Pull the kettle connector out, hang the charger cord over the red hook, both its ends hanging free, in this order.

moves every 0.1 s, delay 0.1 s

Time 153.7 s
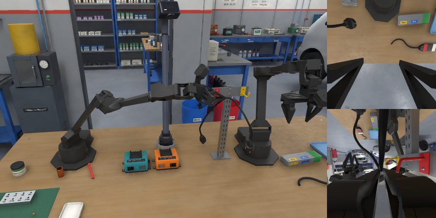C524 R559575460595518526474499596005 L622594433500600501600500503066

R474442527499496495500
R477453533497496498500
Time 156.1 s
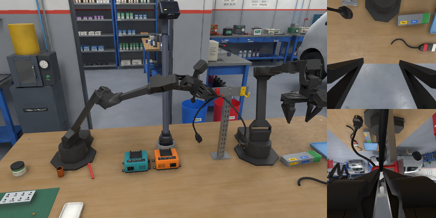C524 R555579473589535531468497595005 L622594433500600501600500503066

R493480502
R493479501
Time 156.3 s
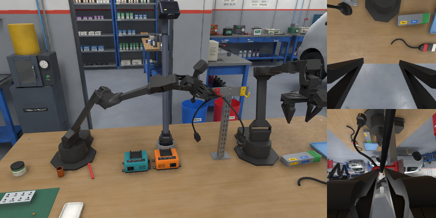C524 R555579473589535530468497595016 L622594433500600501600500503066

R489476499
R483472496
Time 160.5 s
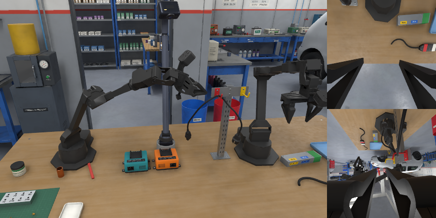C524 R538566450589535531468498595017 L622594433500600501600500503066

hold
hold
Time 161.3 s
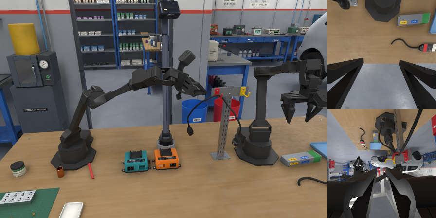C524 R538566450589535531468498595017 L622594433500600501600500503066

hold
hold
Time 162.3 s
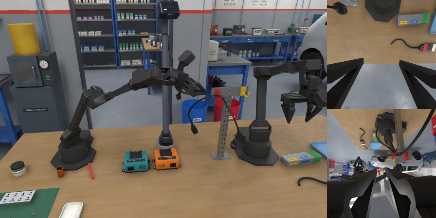C524 R538566450589535531468498595017 L622594433500600501600500503066

hold
hold
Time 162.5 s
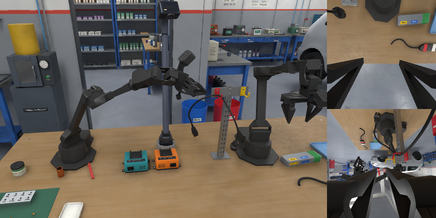C524 R538566450589535531468498595017 L622594433500600501600500503066

hold
hold
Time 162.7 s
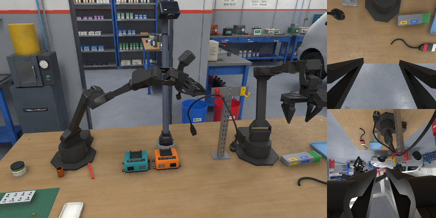C524 R538566450589535531468498595017 L622594433500600501600500503066

hold
hold
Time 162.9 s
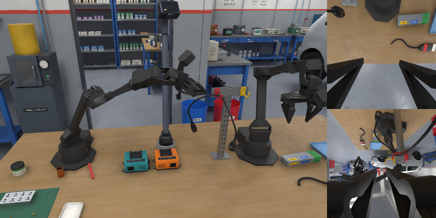C524 R538566450589535531468498595017 L622594433500600501600500503066

hold
hold
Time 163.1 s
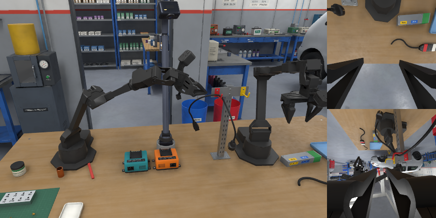C524 R538566450589535531468498595017 L622594433500600501600500503066

hold
hold
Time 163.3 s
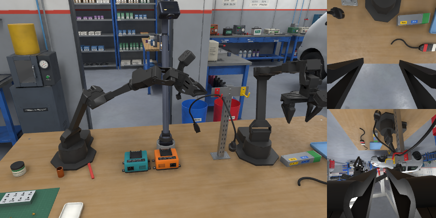C524 R538566450589535531468498595017 L622594433500600501600500503066

hold
hold
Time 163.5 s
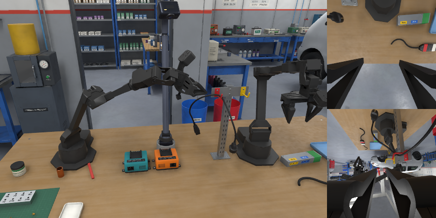C524 R538566450589535531468498595017 L622594433500600501600500503066

hold
hold
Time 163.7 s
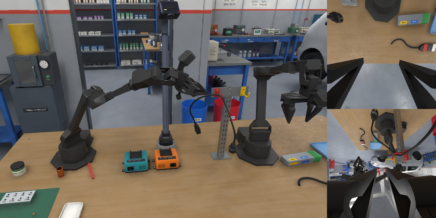C524 R538566450589535531468498595017 L622594433500600501600500503066

hold
hold
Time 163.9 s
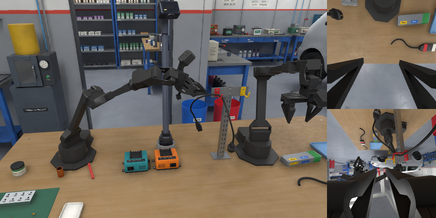C524 R538566450589535531468498595017 L622594433500600501600500503066

hold
hold
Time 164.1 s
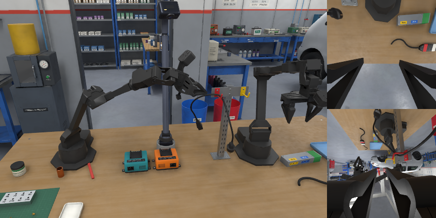C524 R538566450589535531468498595017 L622594433500600501600500503066

hold
hold
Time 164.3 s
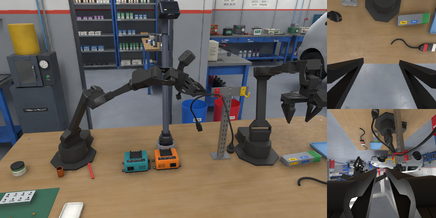C524 R538566450589535531468498595017 L622594433500600501600500503066

hold
hold
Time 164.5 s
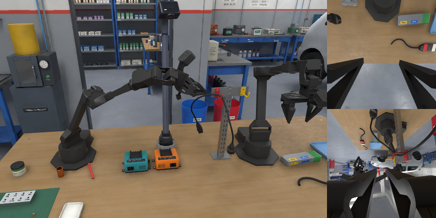C524 R538566450589535531468498595017 L622594433500600501600500503066

hold
hold
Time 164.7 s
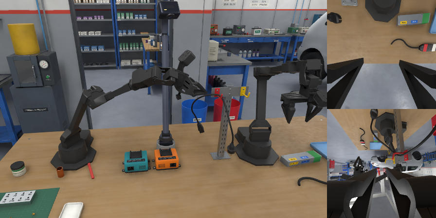C524 R538566450589535531468498595017 L622594433500600501600500503066

hold
hold
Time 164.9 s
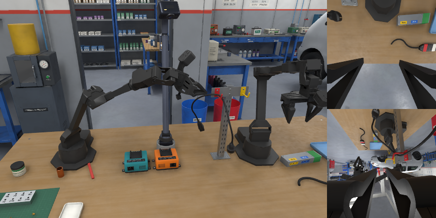C524 R538566450589535531468498595017 L622594433500600501600500503066

hold
hold
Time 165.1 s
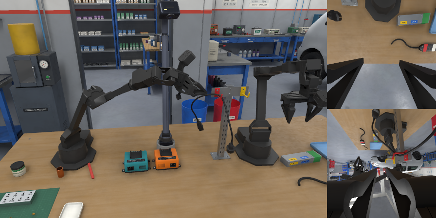C524 R538566450589535531468498595017 L622594433500600501600500503066

hold
hold
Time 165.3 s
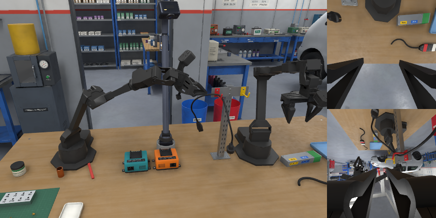C524 R538566450589535531468498595017 L622594433500600501600500503066

hold
hold
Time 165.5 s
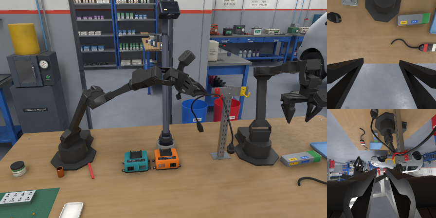C524 R538566450589535531468498595017 L622594433500600501600500503066

hold
hold
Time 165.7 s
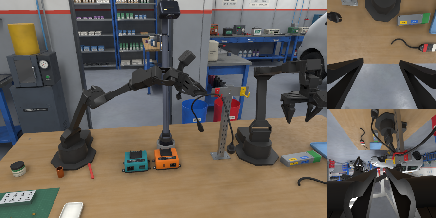C524 R538566450589535531468498595017 L622594433500600501600500503066

hold
hold
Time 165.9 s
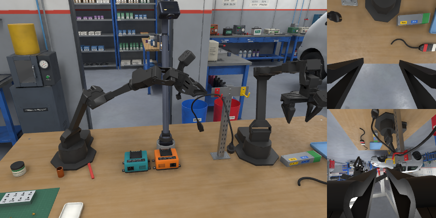C524 R538566450589535531468498595017 L622594433500600501600500503066

hold
hold
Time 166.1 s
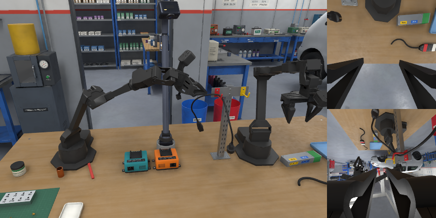C524 R538566450589535531468498595017 L622594433500600501600500503066

hold
hold
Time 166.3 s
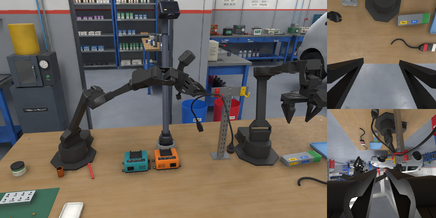C524 R538566450589535531468498595017 L622594433500600501600500503066

hold
hold
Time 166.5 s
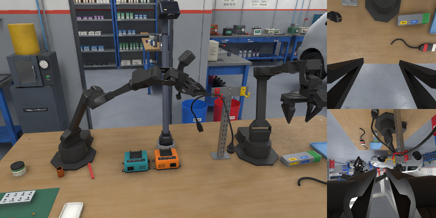C524 R538566450589535531468498595017 L622594433500600501600500503066

hold
hold
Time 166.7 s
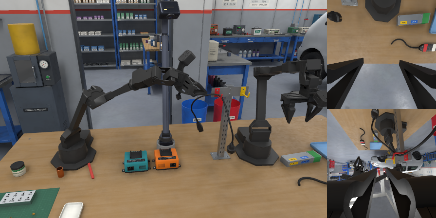C524 R538566450589535531468498595017 L622594433500600501600500503066

hold
hold
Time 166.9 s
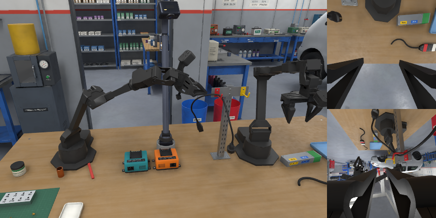C524 R538566450589535531468498595017 L622594433500600501600500503066

hold
hold
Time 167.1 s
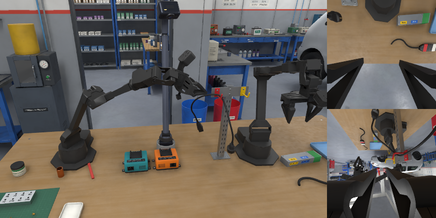C524 R538566450589535531468498595017 L622594433500600501600500503066

hold
hold
